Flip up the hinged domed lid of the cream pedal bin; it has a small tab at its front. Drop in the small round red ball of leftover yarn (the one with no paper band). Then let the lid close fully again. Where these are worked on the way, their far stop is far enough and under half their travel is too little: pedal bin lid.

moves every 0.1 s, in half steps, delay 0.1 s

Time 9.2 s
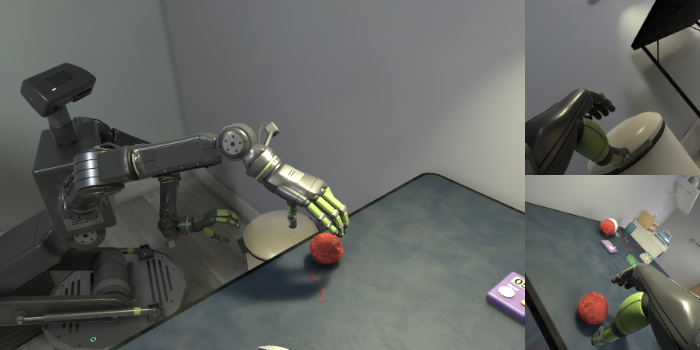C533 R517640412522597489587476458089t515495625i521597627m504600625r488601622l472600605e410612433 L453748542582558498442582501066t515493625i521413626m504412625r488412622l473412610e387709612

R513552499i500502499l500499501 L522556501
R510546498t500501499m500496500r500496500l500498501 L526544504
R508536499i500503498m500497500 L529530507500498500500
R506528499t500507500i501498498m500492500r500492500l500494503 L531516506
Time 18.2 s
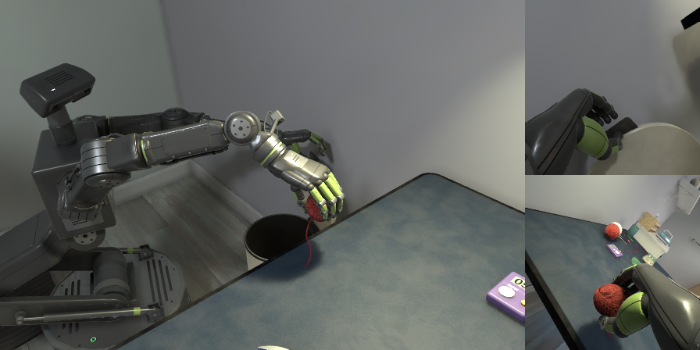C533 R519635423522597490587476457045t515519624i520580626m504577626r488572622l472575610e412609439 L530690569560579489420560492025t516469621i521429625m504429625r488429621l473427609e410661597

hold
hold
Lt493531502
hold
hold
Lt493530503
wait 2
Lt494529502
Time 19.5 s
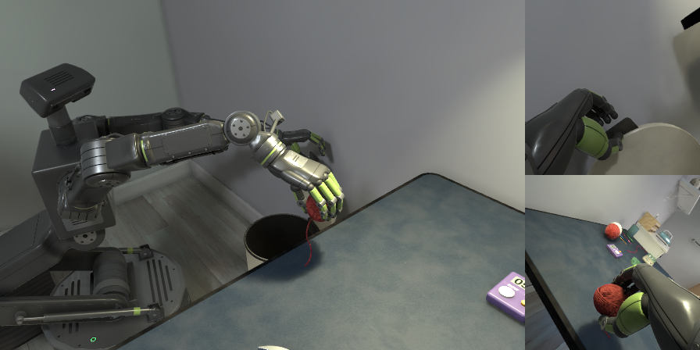C533 R519635423522597490587476457045t515519624i520580626m504577626r488572622l472575610e412609439 L530690569560579489420560492025t516470621i521429625m504429625r488429621l473427609e410661597

hold
hold
Lt493530502
hold
hold
Lt493531502
hold
hold
Lt493530502
hold
Lt493529502
hold
hold
Lt493528502
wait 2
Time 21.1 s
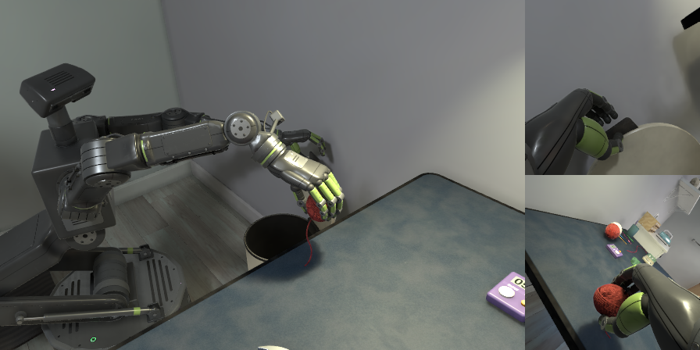C533 R519635423522597490587476457045t515519624i520580626m504577626r488572622l472575610e412609439 L530690569560579489420560492025t516470621i521429625m504429625r488429621l473427609e410661597

Lt493528503
hold
Lt493528503
hold
L501526508
L504512509
L506502508t493529502
L504498509
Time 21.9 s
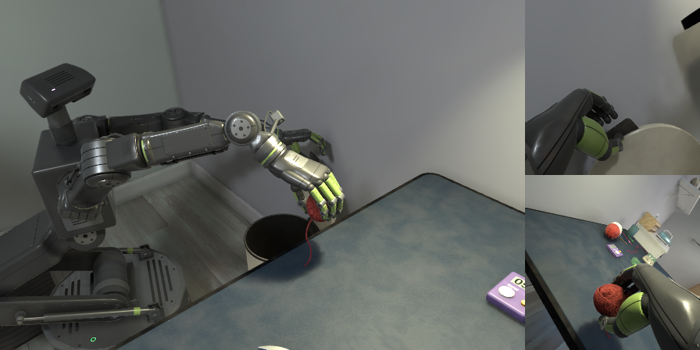C533 R519635423522597490587476457045t515519624i520580626m504577626r488572622l472575610e412609439 L531689569560579489420559492031t516476623i521429625m504429625r488429621l473427609e410660596

L501502508e504510489
Lt494515500
L498514505t495509500
Lt501491501
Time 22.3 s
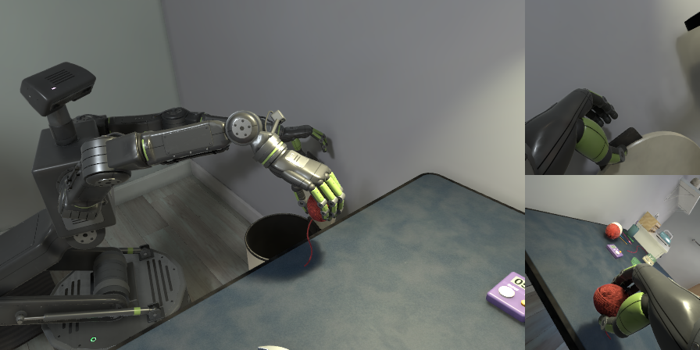C533 R519635423522597489587476457045t515519624i520580626m504577626r488572622l472575610e412608438 L531687570559580489419559492049t511493624i521429625m504429625r488429621l473427609e410661595

Lt505483501
R496496502 L496498500t505484500
R496496502
Lt501496500
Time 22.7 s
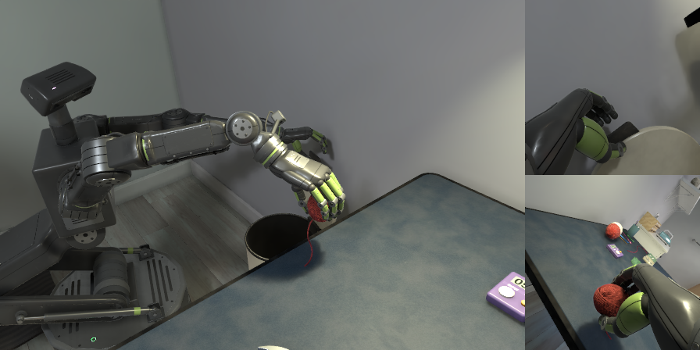C533 R519635423522597490587476457045t515519624i520580626m504577626r488572622l472575610e412608438 L531689570559580490419559492035t514480624i521429625m504429625r488429621l473427609e410661595

R490498507498496501500 L498498501
R482500514498490501500 Lt500499500
R466504526500484500500
R450510539500478500500
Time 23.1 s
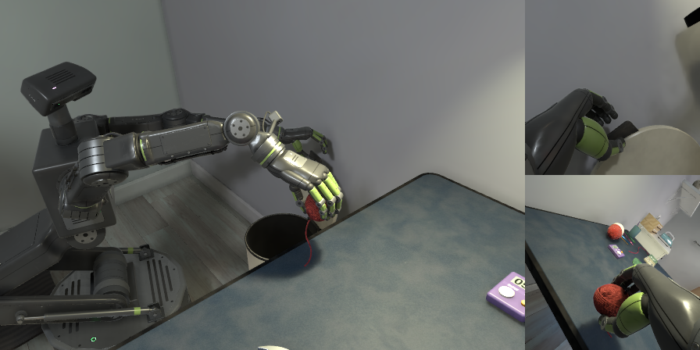C533 R517636425522597490589476462045t515519624i520580626m504577626r488572622l472575610e407607435 L531689570559580490419559492032t515477624i521429625m504429625r488429621l473427609e410661595

R433518551500472500500t499508499
R421528559500470500500m500493498
R416538558500472500500i500498500 L497498499
R416548558500474500500
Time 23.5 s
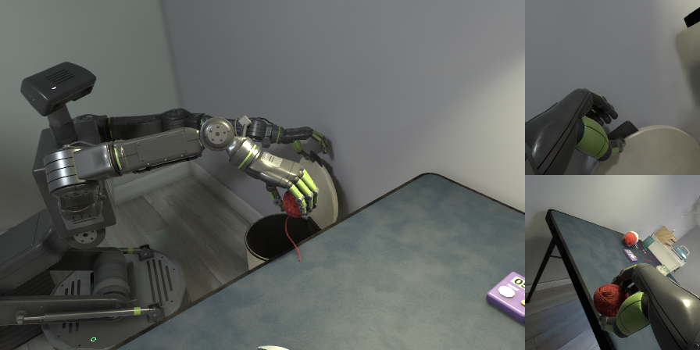C533 R503641436524597494595476480045t515519624i520580626m504577626r488572622l472575610e392608424 L531689570559580490419559492032t515477624i521429625m504429625r488429621l473427609e410661595

R423560553501474497500
R428570549503474497500
R437580545505474496500t499506499i501500500m500494499
R444586542505474496500m500495499
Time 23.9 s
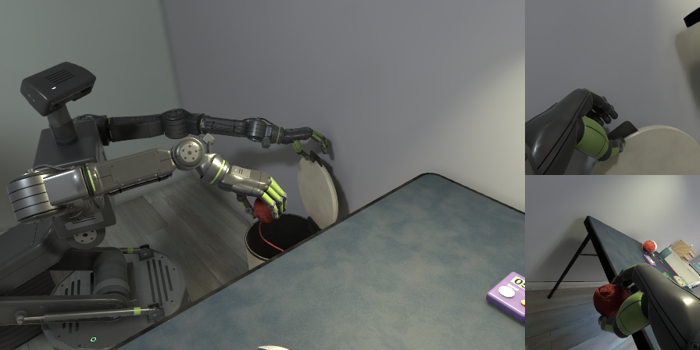C533 R487655447527596500596473499044t515519624i520580626m504576625r488572622l472575610e380617413 L531689570559580490419559492032t515477624i521429625m504429625r488429621l473427609e410661595

R455592542502476495500
R466596541502476495500
R476598545504476494500
R486598548504478494500 L499498503
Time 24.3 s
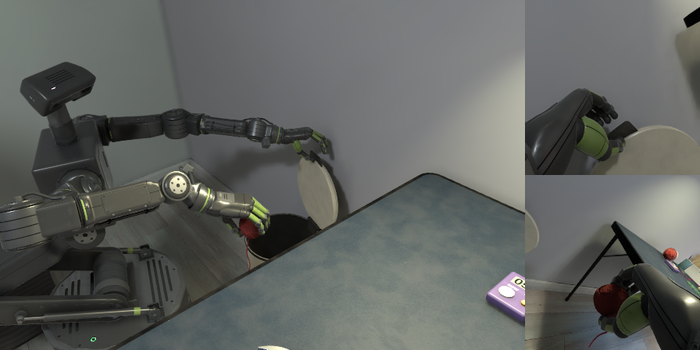C533 R479675456531595507594469516045t515519624i521580626m504577626r488572622l472575610e378627408 L531689570559580490419559492032t515477624i521429625m504429625r488429621l473427609e410661595

R493596553500480496500
R500592559500480496500
R506586565498482496500m501494499 L498498501
R509582570497484499500t500507500
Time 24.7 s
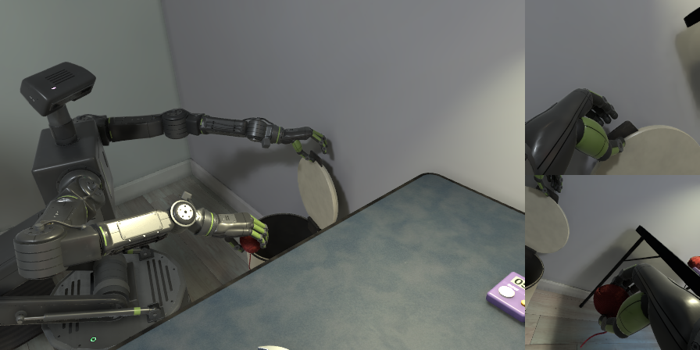C533 R478696469532594514589465530045t515519624i521580626m504577626r488572622l472575610e388644405 L531689570559580490419559492032t515477624i521429625m504429625r488429621l473427609e410661595

R512576578497484499500
R516570582497486499500
R518566586496488500500t500506499
R517562589495488502500t500505499i499500500m500495499
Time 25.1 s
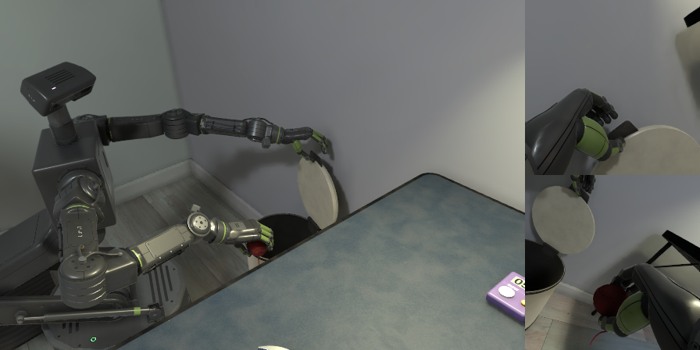C533 R481713486531594515585466540045t515519625i521580626m504577626r488572622l472575610e402668409 L531689570559580490419559492032t515477624i521429625m504429625r488429621l473427609e410661595

R518556592495488502500t500504499i499501500
R519552594495488502500
R516552598495490504500
R517550599495490504500t500509499i500498500m500494499
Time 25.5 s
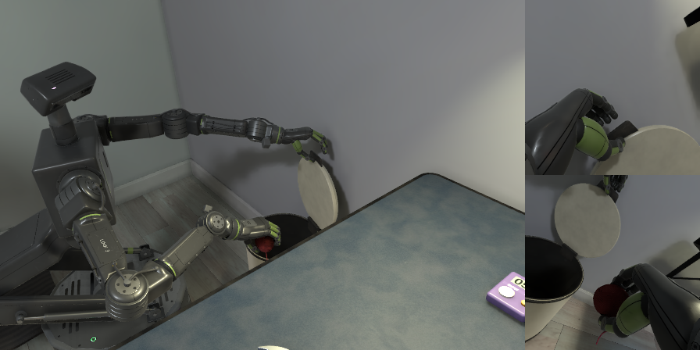C533 R485726506527595514582470549046t515518625i521581626m504577626r488572622l472575610e414689423 L531689570559580490419559492032t515477624i521429625m504429625r488429621l473427609e410661595

R517548599495490504500t500512498i500496499
R517548599495490504500m500493498
R515550598495490504500t500510499i500498500
R514550597495490504500t500508499m500494499
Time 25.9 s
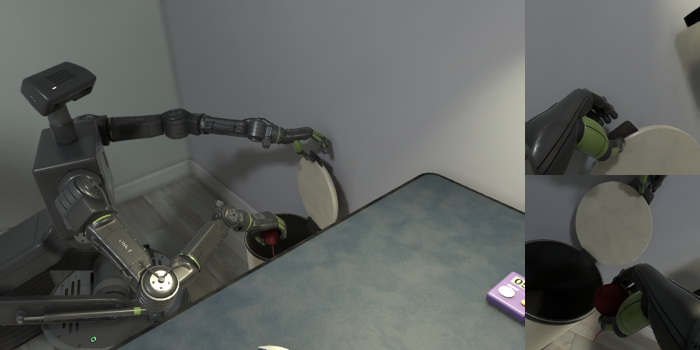C533 R489738527522597512579475556044t515519624i521580625m504577626r488572622l472575610e424700443 L531689570559580490419559492032t515477624i521429625m504429625r488429621l473427609e410661595

R512554593495490504500t500506499i500499500
R511556589497490503500t499505499i501500500
R509562577497492503500t499504500
R508562564497492503500t499504500i500501500m501495499
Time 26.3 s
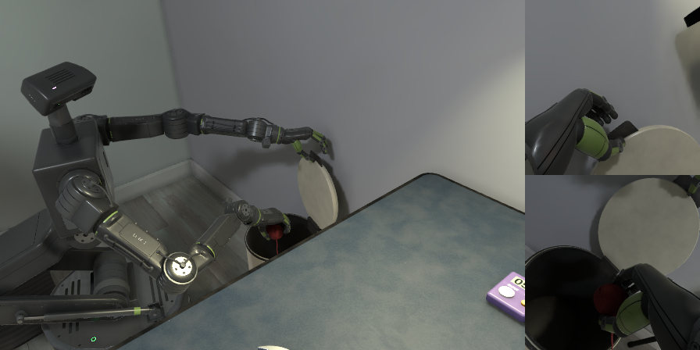C533 R492750547518598510575480563045t515519624i521580625m504577626r488572622l472575610e429705461 L531689570559580490419559492032t515477624i521429625m504429625r488429621l473427609e410661595

R506558550498492501500
R504550535500492500500t500504499m500497499
R500536520t500501500i500499500m500499500
R500522509500498500500t500499500i500501500m500501500r500501500l500501500
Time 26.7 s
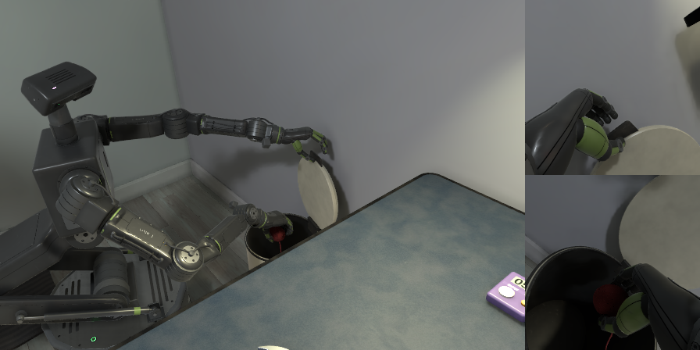C533 R493763556515598509572483567046t515518625i521581625m504577626r488572622l472575610e429708471 L531689570559580490419559492032t515477624i521429625m504429625r488429621l473427609e410661595

Rt500497500i501503500m500503500r500504500l500504500
Rt500495500i500505500m500505500r500506500l500506500e505498498
Rt500483499i500514500m500515499r500519500l501514499
R500498500t500486499i500511500m500513499l501512499
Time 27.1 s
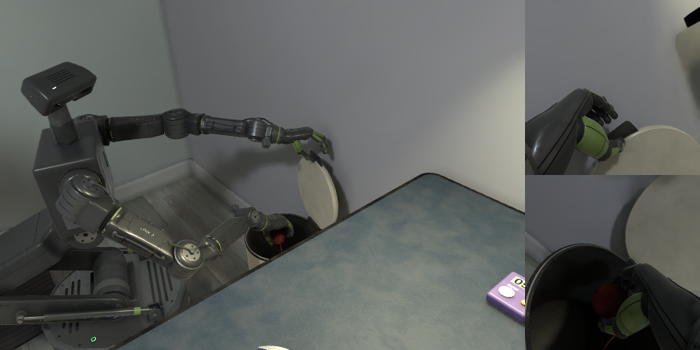C533 R493765557515598509571483568052t515515625i521584625m504580626r488576622l472578610e429708471 L531689570559580490419559492032t515477624i521429625m504429625r488429621l473427609e410661595

Ri500504500m500508500l501508499
Rt500498500i500498500m500501500
Rl500503499
hold
